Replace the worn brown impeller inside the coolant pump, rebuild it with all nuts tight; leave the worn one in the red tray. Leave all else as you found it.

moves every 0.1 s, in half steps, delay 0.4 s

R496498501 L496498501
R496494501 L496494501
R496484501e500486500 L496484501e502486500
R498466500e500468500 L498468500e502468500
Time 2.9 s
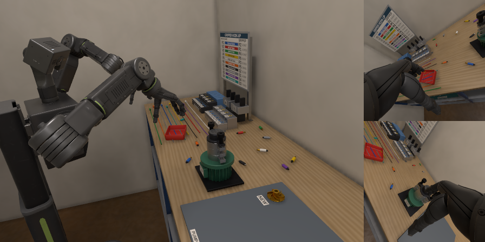C521 R481572448500600500581500559081t513490603i518589604m503590605r489590602l476588586e426554373 L445576520500600500419500441080t513510603i518411604m503410605r489410602l476412586e368512553

R498448500e502452500 L496450501e502452500
R496434501e504444501 L496436501e500444500
R496432501e504442501 L496432501e500442500
R496434501e502442502 L496434501e500442498
R496440501e500444500 L496440501e502444498
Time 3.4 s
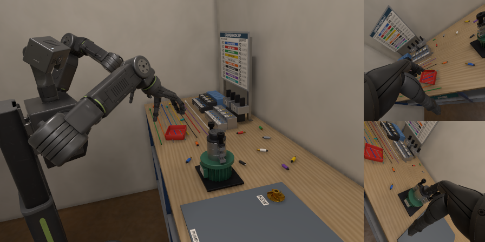C521 R481570448500600500581500559081t513490603i518589604m503590605r489590602l476588586e426552373 L445574520500600500419500441080t513510603i518411604m503410605r489410602l476412586e368510553

R496444501e500446500 L498444500e502446498
R496444501e500446500 L498444500e502448500
R496446501e500448500 L496446501e502448500
R496446501e500448500 L496446499e502448500
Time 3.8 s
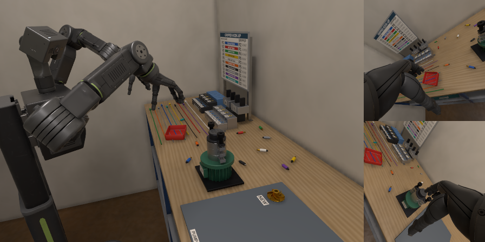C521 R481560448500600500581500559081t513490603i518589604m503590605r489590602l476588586e427543374 L445563520500600500419500441080t513510603i518411604m503410605r489410602l476412586e368501553

R496446501e500448500 L496448501e502448500
R496454501e498450498 L496454501e504448499
R496466501e497458496 L496468501e506456499
hold
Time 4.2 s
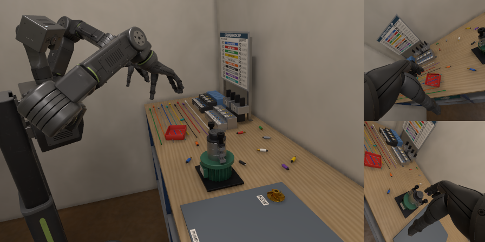C521 R481550447500600500581500559081t513490603i518589604m503590605r489590602l476588586e427531374 L445553520500600500419500441080t513510603i518411604m503410605r489410602l476412586e368490553

hold
R498498500
hold
hold
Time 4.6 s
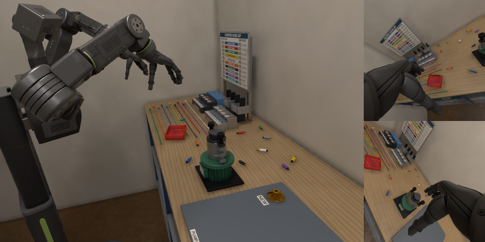C521 R481543448500600500581500559081t513490603i518589604m503590605r489590602l476588586e426524373 L445547520500600500419500441080t513510603i518411604m503410605r489410602l476412586e368483553

hold
B500499499
B502494493
B504484482
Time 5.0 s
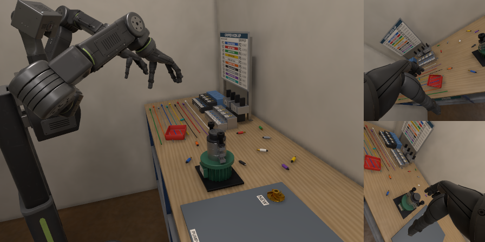C521 R481543448500600500581500559081t513490603i518589604m503590605r489590602l476588586e426524373 L445546520500600500419500441080t513510603i518411604m503410605r489410602l476412586e368482553

B507473468
B509462456
B511453447
B512448441
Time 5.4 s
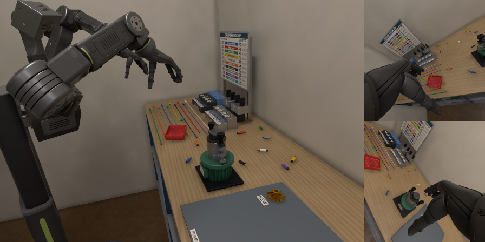C521 R482542446500600500582500558081t513490603i518589604m503590605r489590602l476588586e426524372 L446546519500600500418500442080t513510603i518411604m503410605r489410602l476412586e370482552

B513445438
B513446438
B512449441
B510455447
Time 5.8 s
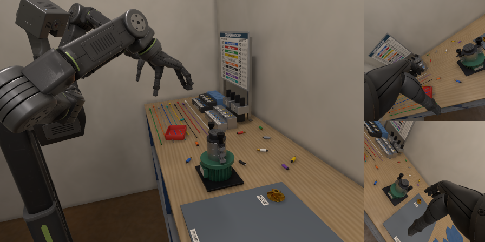C521 R490543417500600500589500546081t513490603i518589604m503590605r489590602l476588586e425524354 L465546494500600500411500454080t513510603i518411604m503410605r489410602l476412586e390483540

B509462457
B507472469
B504484482
hold
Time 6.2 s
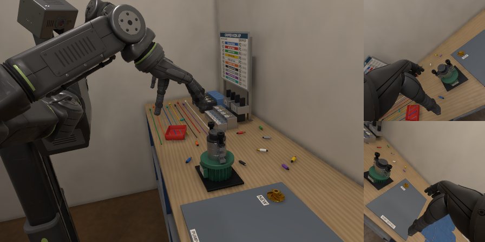C521 R495543373500600500596500528081t513490603i518589604m503590605r489590602l476588586e418524322 L485546454500600500404500472080t513510603i518411604m503410605r489410602l476412586e423482511

L494498511
hold
hold
hold
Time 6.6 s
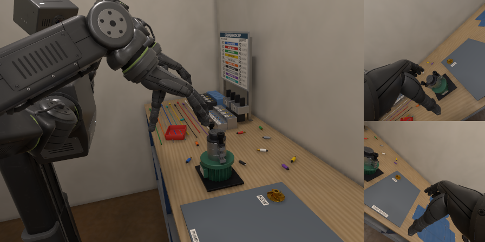C521 R495543359500600500598500522081t513490603i518589604m503590605r489590602l476588586e415524313 L490546440500600501403500478080t513510603i518411604m503410605r489410602l476412586e432482502

hold
hold
hold
hold
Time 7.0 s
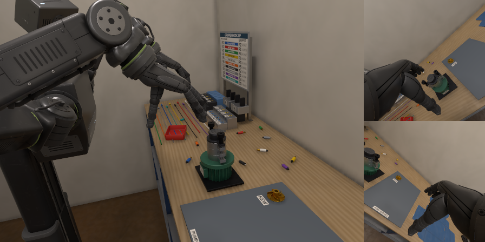C521 R494542361500600500597500522081t513490603i518589604m503590605r489590602l476588586e415524313 L489546442500600500403500477080t513510603i518411604m503410605r489410602l476412586e432482502

hold
Li501500500r500506501l500501500
Lm501500500r500528499l501515506
Li502500500r501552479l504541500
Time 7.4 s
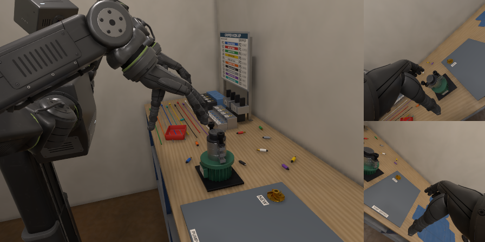C521 R494543360500600500597500522081t513490603i518589604m503590605r489590602l476588586e415524313 L490546441500600500403500477080t513510603i518411604m503410605r489410602l476412586e432482502

Lm502500500r502547457l506552478
Lr500525460l504536462
Lr500503477l501513467
Lr501500494l500500485
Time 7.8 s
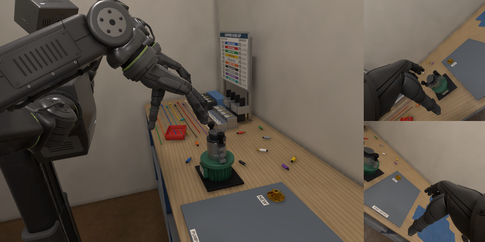C521 R495543360500600500597500522081t513490603i518589604m503590605r489590602l476588586e415524313 L490546441500600500403500477080t513510603i519411604m504410605r490430603l477422590e432482501

Lr501500498l500500495
Lr501500498l500499498
Rr500495501l500499500 Lr500500497l501500498
Ri501500500m501500500r500472498l501485506
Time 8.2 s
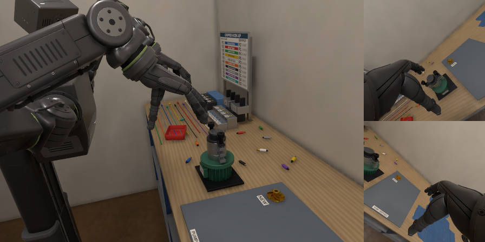C521 R494542360500600500597500522081t513490603i518589604m503590605r489590602l476588586e415524313 L489546441500600500403500477080t513511603i520411604m505411605r491466559l481468554e432482502

Ri502500500m502500500r501448478l504459500
Rr502454460l506448478
Rr501476459l504464462
Rr501494478
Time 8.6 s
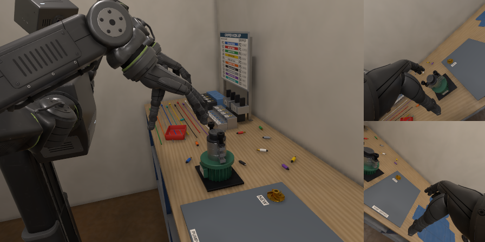C521 R495543360500600500597500522081t513490603i518589604m503590605r489586603l477586586e415524313 L490546441500600500403500477080t513511603i520411604m505411605r492466556l482467551e432482502

Rl500500485
Rr500500498l501500496
R496498503502500500500r500501496l501500496
R498500509508502500500
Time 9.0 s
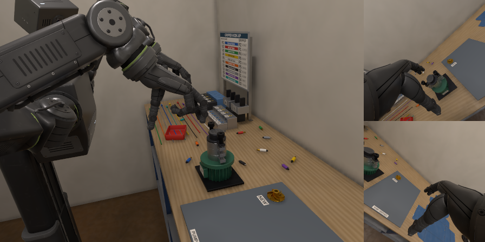C521 R494543360500600500597500522081t513489603i520589604m505590605r491534560l482532557e415524313 L490546441500600500403500477080t513511603i520411604m505411605r492466556l482467550e432482502

R498502521521506504500r500500498
R499504539538510509500
R501502559558516515500
R503496577578522523500e523534491
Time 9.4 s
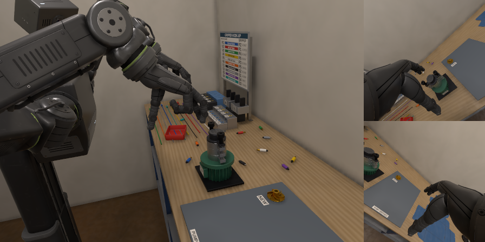C521 R494543360500600501597500522081t513489603i520589604m505590605r492534557l482533551e415524313 L490546441500600500403500477080t513511603i520411604m505411605r492466556l482467550e432482502

R502486593596528534500e531542492
R502470606614532549500e535548491
R506452611627536565500e542550494
R511434610639538585500e553554498
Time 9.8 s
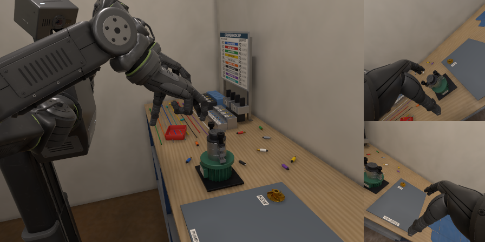C521 R495543369494595529599502514081t513489603i520589604m505590605r492534555l482533550e417527312 L489546441500600500403500477080t513511603i520411604m505411605r492466556l482467550e432482502

R522416604645538606500e557554499
R534406591648534630500e568550505
R550404578648528652500e573542510
R568412564644520671500
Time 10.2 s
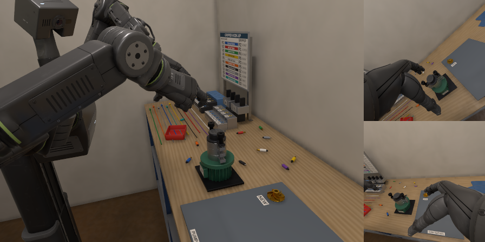C521 R496537386483560578597522504081t513489603i520589604m505590605r492534555l482533550e421533311 L490546441500600500403500477080t513511603i520411604m505411605r492466556l482467550e432483502

R585432557637510689500
R598462554629502701500e587518530 Le502500498
R607494558621496711500e587506538
R609524566614496716500e588488542 Le504498497
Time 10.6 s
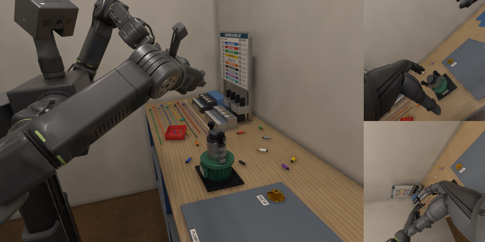C521 R502520401491469595564571529081t513489603i520589604m505590605r492534555l482533550e432542312 L490546441500600500403500477080t513511603i520411604m505411605r492466556l482467550e432482502

R604556573608502717500
R592584576600514717500
R572610574588528711500e574452555
R543628565577542703500e564438557
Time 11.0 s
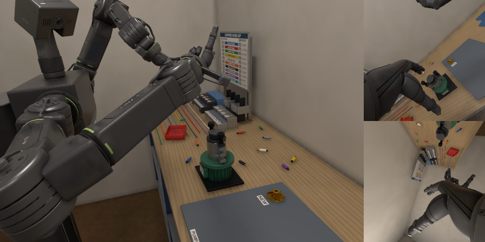C521 R521512408556436553483553583081t513489603i520589604m505590605r492534555l482533550e446546316 L490546441500600500403500477080t513511603i520411604m505411605r492466556l482467550e432482501

R512638551561556688500e554432557
R486636531548568670500e543430555
R465628511534578650500e535430554
R454612493519582629500e526432550
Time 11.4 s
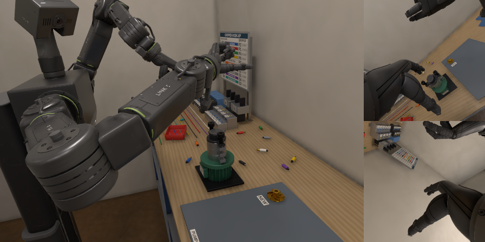C521 R539528419595514528478465591081t513489603i520589604m505590605r492534555l482533550e459541324 L490546441500600500403500477080t513511603i520411604m505411605r492466556l482467550e432482501

R447592478509582606500e517434546
R447570470501578586500e512440540
R451552467497570566500e507448533
R457536470493558548500e503458528
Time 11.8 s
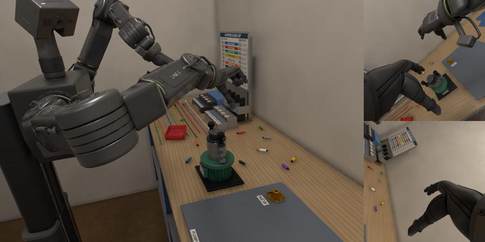C521 R536553423553584515553454571081t513489603i520589604m505590605r492534555l482533550e467531332 L490546441500600500403500477080t513511603i520411604m505411605r492466556l482467550e432482501

R467524476492544534500e502468522
R478512484494528520500e501478514
hold
R493500497
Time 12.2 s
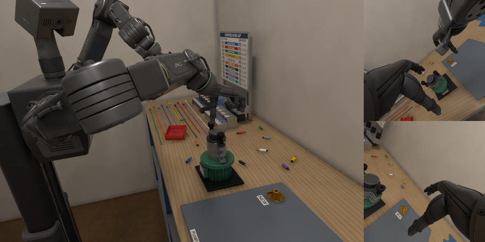C521 R526566418509600503593491534081t513489603i520589604m505590605r492534555l482533550e469520339 L490546441500600500403500477080t513511603i520411604m505411605r492466556l482467550e432482501

hold
hold
R496498503
hold
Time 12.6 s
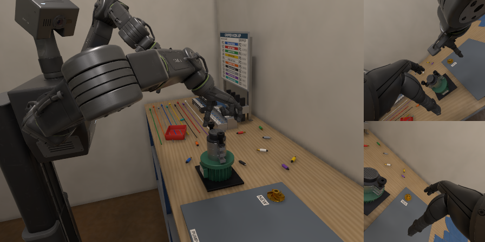C521 R524568415500600500597500523081t513489603i520589604m505590605r492534555l482533550e469517341 L490546441500600500403500477080t513511603i520411604m505411605r492466556l482467550e432482501

hold
R496498503
R494496503
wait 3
R496500503i500499501 L498500502500502500500i500501500
R497500507t500506501i500491501m500494500 L502506508500508500500t500494501i500509501m500506500
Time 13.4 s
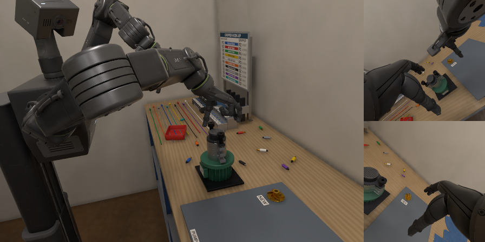C521 R523567416500600500597500523081t513489603i520589604m505590605r492534555l482533550e469517341 L490546441500600500403500477080t513511603i520411604m505411605r492466556l482467550e432482501

R498502509t500511501i500486501m500488500 L509514515500518500500t500489501i500514501m500512500
R498504513500502500500t500512501i500488500m500488500 L515524524500530500500t500488501i500514500m500512500
R499506515t500512500i500490500m500488500 L523530532500542500500t500488500i500512500m500512500
R498508521500504500500t500512500i500489500m500488500 L526536538500548500500t500488500i500510500m500512500
R499512527500504500500t500511500i500496500m500489500 L526538540498550500500t500489500i500505500m500511500
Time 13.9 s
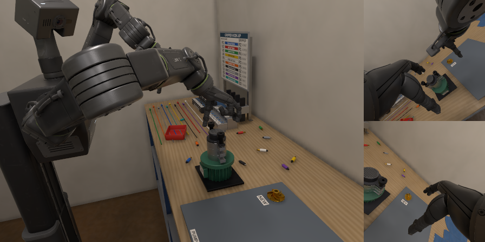C521 R523568416500600500597500523079t513493604i520583606m505586605r492534555l482533550e469517341 L490547441500600500402500480079t513507604i520417605m505414605r492466556l482467550e432483502

R500514531500504500500t500505500i500496500m500495500 L526538540498550498500t500495500i500504500m500505500e520548569
R501516535500506500500t500504500i500497500m500497500 L526538538500550498500t500496500m500503500
R499518539500506500500t500504499i500496499m500497499 L526538538500552498500t500495499i500504499m500503499r500500499l500500499
R501520545500508500500t500501500i500498500m500498500 L526538538500552500500t500499500i500501500m500502500r500499500l500500499
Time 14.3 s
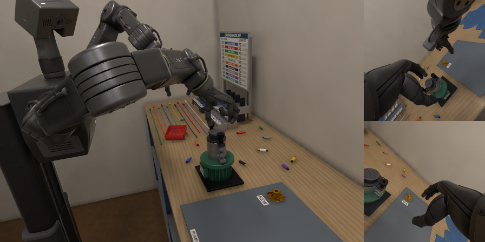C521 R523569419500600500598500521045t513510605i520567606m505568605r492534555l482533550e472516344 L495553447499600501400499506045t513490605i520433605m505432605r492466556l482467550e436489513

R501524549500508500500t500506499i500497499m500497499 L528538537498550500500t500495500i500503500m500503500
R502526553500508500500t500499500i500501500m500501500 L528540539498550500500t500501500i500499500m500499500r500500501l500500501
R503526555500508500500m500501500 L528540539500550498500m500499500
R503528555502508500500e526498562 L528538537500550498500i500498500
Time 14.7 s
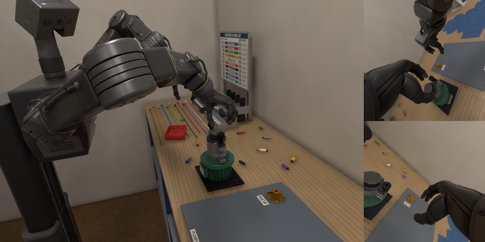C521 R524572424500600500598500518037t513515604i520564605m505565605r492534555l482533550e474516348 L499558452500600501405500531036t513485604i520437605m505436605r492466555l482467550e438495522

R501528555502508500500 L527538535500552498500r500500499
R503528555502508500500 L527538535500552500500
R502528553500508498500 L528540537500552500500
R502528551500508498500 L528540537500550500500e520574518
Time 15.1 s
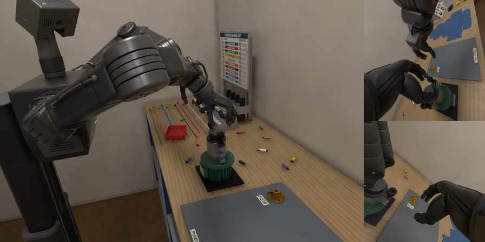C521 R525577433499600500599501513038t513514604i520565605m505565605r492534555l482533550e480516359 L505566459500600500420500560037t513486604i520436605m505435605r492466556l482467550e443509533

R501530549500508500500 L528540537500550498500e522570510
R501532547500508500500 L527538535500550498500e523570504
R502532540500508500500 L527538535500552498500e527566495
R501532535502508498500 L527538535500552500500
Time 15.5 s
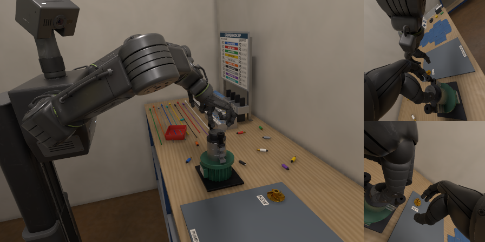C521 R526581441500600500600500509038t513514604i520565605m505565605r492534555l482533550e483516367 L509571464499600500438499578038t513486604i520436605m505435605r492466555l482467550e445519537

R501530524 L527540533500552500500
R499530516 L527540531500552500500
R498528509500502500500 L524542530500552498500
R497526505 L522546528500550498500
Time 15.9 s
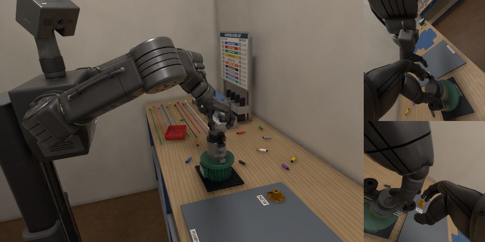C521 R527587449499600500600501504038t513514604i520565605m505565605r492534555l482533550e487519378 L515579471500600500466500594038t513486604i520436605m505435605r492466555l482467550e450533538

R498522502 L516552521500540498500
R498516500t500502500i500498500m500498500 L509554515500528500500t500497500i500502500m500503500
R498510500t500508500i500492500m500492500 L504548507502516500500t500492500i500508500m500508500
R498508498t500512500i500489500m500489500 L500536502t500488500i500511500m500512500e508516488
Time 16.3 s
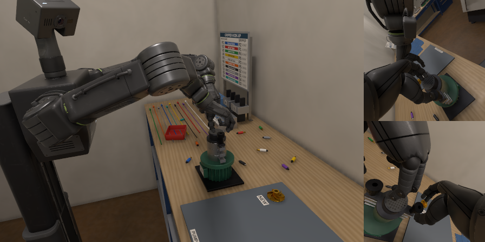C521 R527591452500600500600500502038t513514604i520565605m505565605r492534555l482533550e488521381 L519585475500600500491500600038t513486604i520436605m505435605r492466555l482467550e454539535

Rt500503500i500496500m500497500 L498520500t500498500i500501500m500501500e505508493
Rt500506499i500498499m500499499r500500499l500500499 Lt501491498i499503499m500503498r500500499l500500498e503502495
Rt501516495i499495498m500494497r500500498l500500498 Lt502482494i499508497m499507496r500500497
R498500500t502524491i499490497m500489496r500500497 Lt502479493i499510497m499510496l501500498
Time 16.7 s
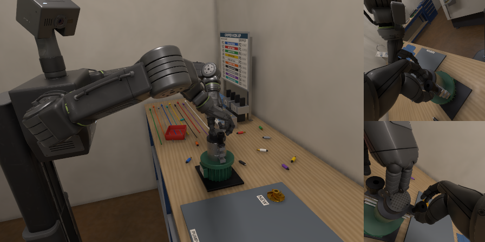C521 R527594452500600500600500502029t513518604i520560605m505560605r492534555l482533550e489523382 L521593478499600500507500600028t513481604i520440605m505441605r492466555l482467550e457546530

Rt502520493i499492498m500491497l501500498 L498500498t502481494r500500498l501499498
Rt501520493i499492498m499490497r500500498l501500498 Lt502480494i499511498m500510497r500500498
Rt501521492m499489496r500500498 Lt502479493m500511497r500500498l500500498
Rt501524491i499489497m500487495r500500498l500500498 Li498511497r500500498l500500498
